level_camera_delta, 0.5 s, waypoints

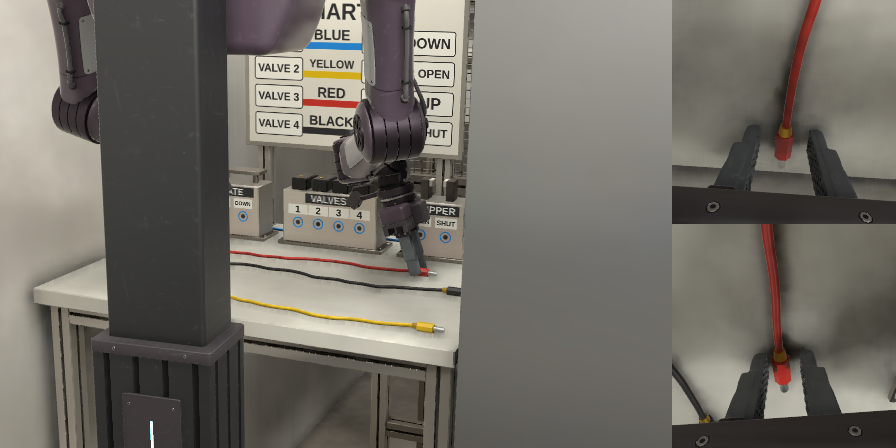R 153 461 1587, 29 95 -12, 37 0 93, 25. L -334 461 1781, -29 95 11, -37 0 -93, 38. Base. Camera 478, 0 24 97, 100 -1 0

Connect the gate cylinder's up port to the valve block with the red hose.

R500500500500500500475 L500499500500500500462 B500500500
